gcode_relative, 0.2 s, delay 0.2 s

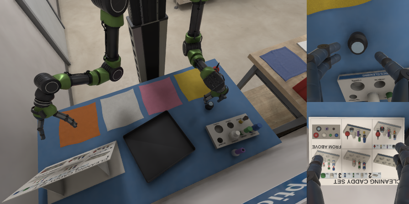R 390 -656 1057, 55 0 -83, -8 100 -5, 126, tips 0 -75 146, 12 74 147, -12 74 147. L 484 199 906, 1 0 -100, 31 95 0, 62, tips 0 40 146, 12 -39 147, -12 -39 146. Base. Camera 765 -294 1738, -44 15 -88, 37 93 -3

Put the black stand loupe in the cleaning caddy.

T2 G91 G1 X-0.8 Y0.5 Z-11.7 A0.0 B0.0 C0.0 S49.6
T2 M100 (thumb) 0.0 -3.5 -0.5
T2 M100 (index) 0.0 2.7 -0.5
T2 M100 (middle) 0.0 2.2 -0.5
